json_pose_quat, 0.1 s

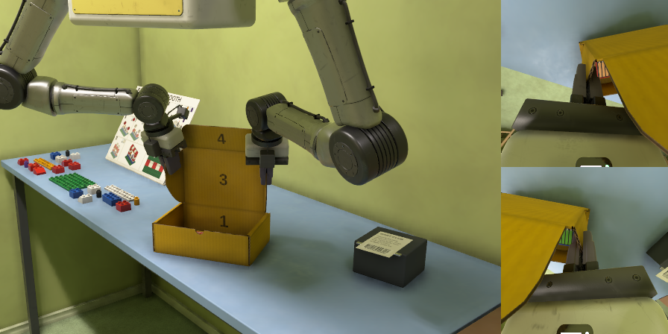R 288 -41 179, 28 20 -94, 58 -81 1, 2. L 220 190 180, 35 -1 -94, -6 -100 -1, 2. Base. Camera -772 -730 556, 79 55 -27, 57 -82 1
{"right": {"position": [0.288, -0.041, 0.179], "rotation": [0.050, -0.937, -0.302, -0.168], "gripper": 0.002}, "left": {"position": [0.220, 0.190, 0.180], "rotation": [0.001, 0.984, -0.032, 0.176], "gripper": 0.002}, "base": [0.000, 0.000, 0.000]}

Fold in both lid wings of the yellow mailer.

{"right": {"position": [0.282, -0.029, 0.178], "rotation": [0.024, -0.975, -0.140, -0.171], "gripper": 0.000}, "left": {"position": [0.222, 0.177, 0.178], "rotation": [-0.024, 0.976, 0.133, 0.172], "gripper": 0.000}}
